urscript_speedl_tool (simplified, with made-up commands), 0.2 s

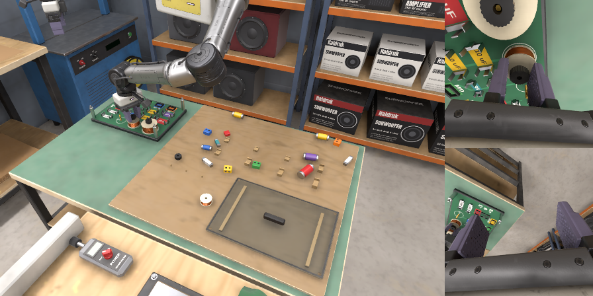R -656 447 1255, 0 100 0, -32 1 95, 94. L -348 686 978, 0 100 0, -74 0 -67, 29. Base. Camera 744, 0 66 75, 100 0 0

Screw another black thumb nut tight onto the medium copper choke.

right: speedl(in_tool([0.000, 0.000, 0.000, 0.00, 0.00, 0.00]), a=5)
right: rq_move(0)
left: speedl(in_tool([0.000, 0.001, 0.003, -0.02, -0.01, -0.04]), a=5)
left: rq_move(255)
set_base([0.000, 0.000, 0.00])
